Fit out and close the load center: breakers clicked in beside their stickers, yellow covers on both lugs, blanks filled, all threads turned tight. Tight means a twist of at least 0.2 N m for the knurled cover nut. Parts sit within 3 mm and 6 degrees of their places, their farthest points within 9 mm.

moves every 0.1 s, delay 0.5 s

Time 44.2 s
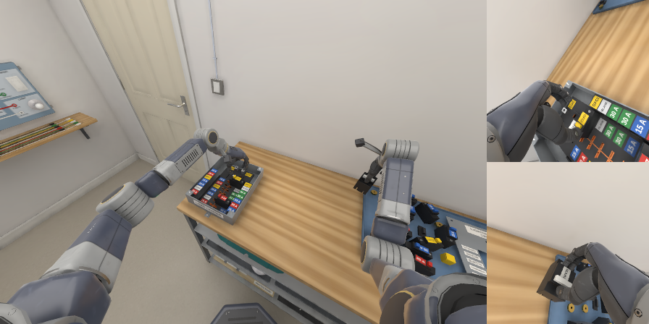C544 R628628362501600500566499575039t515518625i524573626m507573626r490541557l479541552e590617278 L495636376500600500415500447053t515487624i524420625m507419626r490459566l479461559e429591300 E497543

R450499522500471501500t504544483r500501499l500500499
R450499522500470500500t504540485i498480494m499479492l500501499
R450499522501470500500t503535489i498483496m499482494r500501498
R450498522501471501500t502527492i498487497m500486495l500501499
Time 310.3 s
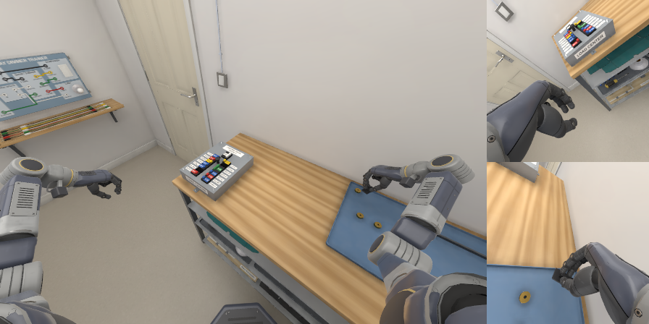C544 R627634352501600500457500590003t515537624i524556625m506556625r490541557l479540552e593615279 L371635342500600500441500419017t515469624i524438626m506437625r490460566l478461560e389600258 E497543

R449500512500495501500
R449500512500495501500
R450499511500495500500
R453500509500495500500
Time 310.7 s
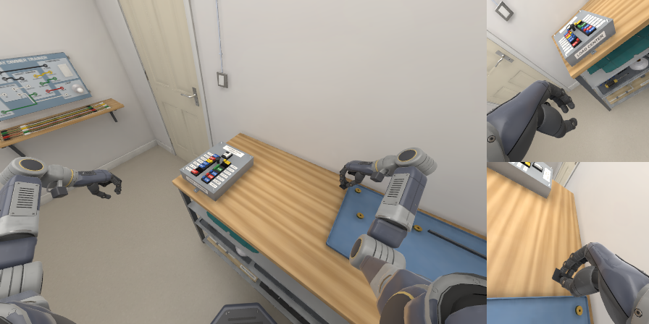C544 R604634357500600500450500587003t515537624i524556625m506556625r490542557l478541552e584620280 L371635342500600500441500419017t515469624i524438626m506437625r490460566l478461560e389600258 E497543

R464500507500496501500
R477499505501497501500
R490499502
hold
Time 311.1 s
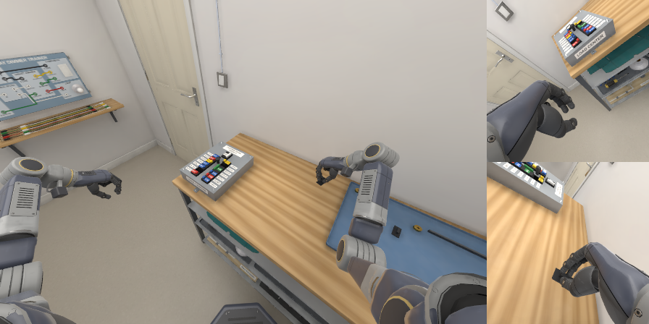C544 R582634362500600500443500582003t515537624i524556625m506556625r490542556l478542551e577622281 L371635342500600500441500419017t515469624i524438626m506437625r490460566l478461560e389600258 E497543

R501500499
hold
hold
hold
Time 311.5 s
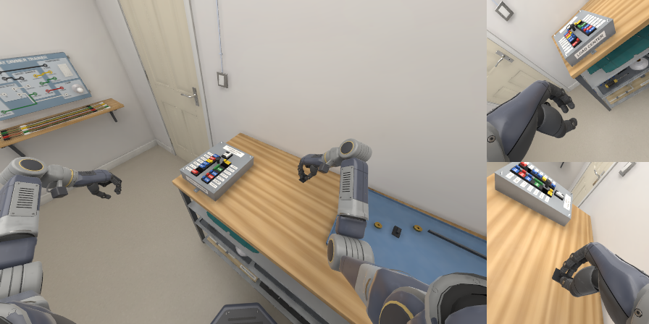C544 R568634365500600500439500579003t515537624i524556625m506556625r490542556l478542551e573622283 L371636342500600500441500419017t515469624i524438626m506437625r490460566l478461560e389600258 E497543

hold
R502499499
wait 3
B500500498
B500500494
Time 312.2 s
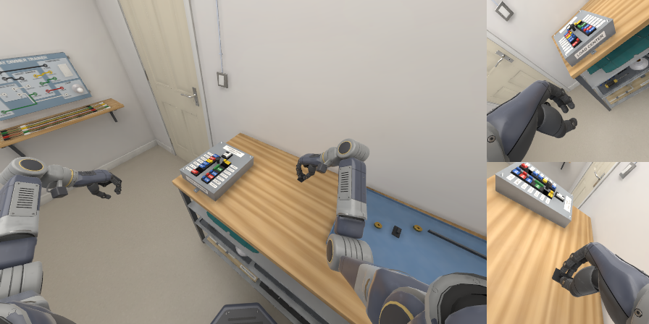C544 R568634366500600500439500579003t515537624i524556625m506556625r490542556l478542551e573622283 L371635342500600500441500419017t515469624i524438626m506437625r490460566l478461560e389600258 E497543

B500499488
B500499481
B500499474
B500499469
B501498464
